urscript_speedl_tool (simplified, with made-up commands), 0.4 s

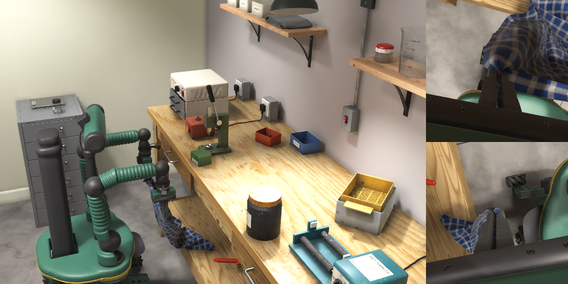R -232 1346 2030, 2 100 1, -92 2 -39, 3. L -363 1335 2381, 0 100 0, 37 0 -93, 5. Base. Camera 1964, 0 42 91, 100 0 0

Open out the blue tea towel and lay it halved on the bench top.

right: speedl(in_tool([0.000, 0.000, -0.130, -0.02, 0.00, 0.09]), a=5)
right: rq_move(242)
left: speedl(in_tool([-0.002, 0.000, -0.131, 0.00, -0.01, 0.03]), a=5)
left: rq_move(248)
set_base([0.000, 0.000, 0.000])
